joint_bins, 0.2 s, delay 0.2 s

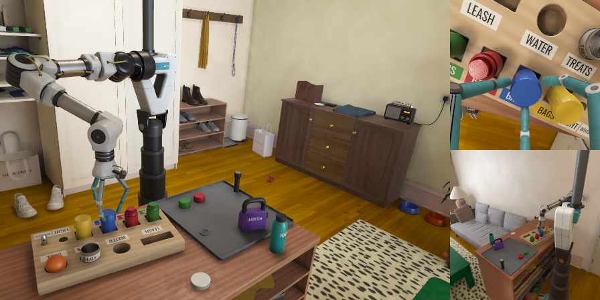R joints 29 93 -56 121 77 -65 144, 366 -508 107, 0 0 -100, -38 -92 0, 55, tips 0 -32 199, 30 19 199, -30 17 199. Torso joints 441. Base. Camera 1262 -1061 738, -56 75 -35, 78 62 8

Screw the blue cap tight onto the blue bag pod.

126 128 130 128 129 127 40 84 128 127 128 128 128 128 127 128 128 128 128 128 128
